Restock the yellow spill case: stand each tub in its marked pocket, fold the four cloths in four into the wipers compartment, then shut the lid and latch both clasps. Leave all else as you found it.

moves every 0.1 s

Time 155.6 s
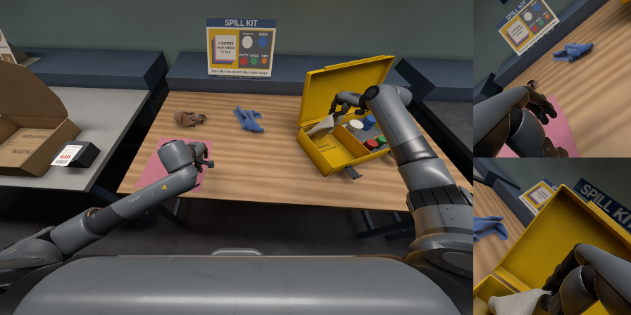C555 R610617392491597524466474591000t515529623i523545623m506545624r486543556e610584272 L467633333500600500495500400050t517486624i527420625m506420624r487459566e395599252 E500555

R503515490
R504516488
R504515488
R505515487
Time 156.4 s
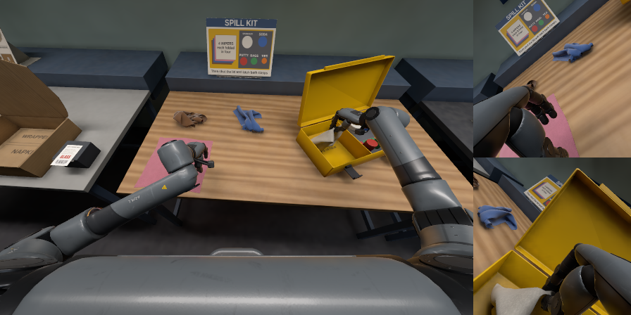C555 R613630383491597525467474591000t515529623i523545623m506545624r486543556e612589262 L467633333500600500495500400050t517486624i527420625m506420624r487459566e395599252 E500555

R504515486e505502487
R504515486
R505515487
R504515488
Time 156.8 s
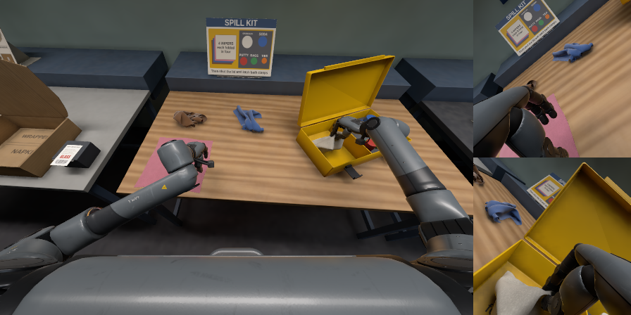C555 R616637376491597525467474591000t515529623i523545623m506545624r486543556e614590257 L467633333500600500495500400050t517486624i527420625m506420624r487459566e395599252 E500555

R504515487499500500500
R504515487498500500500
R505515488498500499500
R505516488497500499500
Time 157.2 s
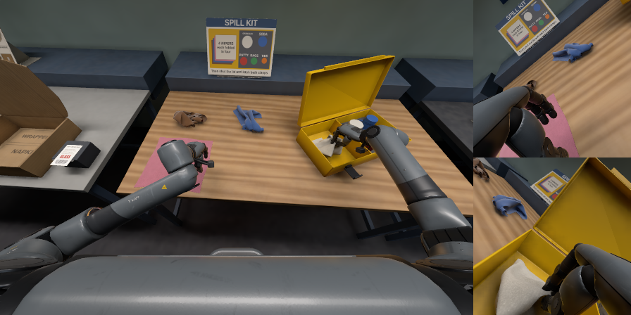C555 R618644371492597522466477591000t515529623i523545623m506545624r486543556e614592253 L467633333500600500495500400050t517486624i527420625m506420624r487459566e395599252 E500555

R504516488497500499500
R504515489497500499500
R504515489496500499500
R504515489496500498500
